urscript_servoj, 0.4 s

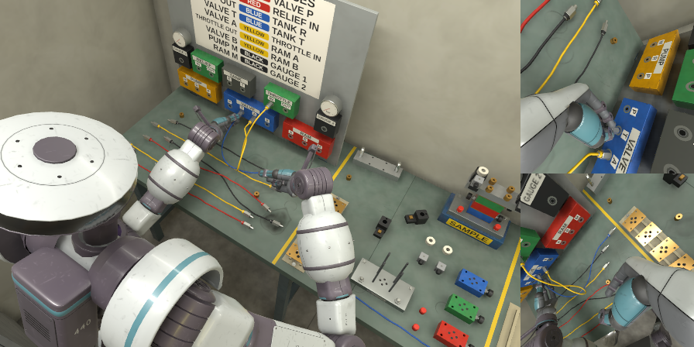R joints 46 40 -25 123 69 -85 122, 591 -71 1005, -5 93 -36, 40 -31 -86, 16, tips 22 33 153, 23 84 155, 8 54 92. L joints 33 5 -6 105 -10 -67 157, 821 230 901, 97 -21 -13, -1 -54 84, 0, tips 22 -48 153, 34 -65 155, 9 -69 155. Torso joints 499. Base. Camera -71 -464 2067, 50 32 -80, 56 -83 2
servoj([0.7943, 0.7053, -0.4447, 2.1503, 1.1977, -1.4906, 2.1272]) # right
rq_move(221) # right
set_thumb([0.022, 0.033, 0.153]) # right
set_index([0.023, 0.084, 0.155]) # right
set_middle([0.008, 0.054, 0.092]) # right
servoj([0.5833, 0.0882, -0.1063, 1.8239, -0.1665, -1.1645, 2.7468]) # left
rq_move(255) # left
set_thumb([0.022, -0.048, 0.153]) # left
set_index([0.034, -0.065, 0.155]) # left
set_middle([0.009, -0.069, 0.155]) # left
set_torso([0.499])
set_base([0.000, 0.000, 0.0000])

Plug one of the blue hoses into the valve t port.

servoj([0.7936, 0.7058, -0.4441, 2.1493, 1.1985, -1.4900, 2.1260]) # right
rq_move(222) # right
set_thumb([0.021, 0.033, 0.153]) # right
set_middle([0.008, 0.054, 0.093]) # right
servoj([0.5847, 0.0876, -0.1072, 1.8222, -0.1666, -1.1644, 2.7463]) # left
set_thumb([0.025, -0.077, 0.140]) # left
set_index([0.030, -0.049, 0.148]) # left
set_middle([0.007, -0.054, 0.147]) # left
set_base([0.000, 0.000, 0.0001])
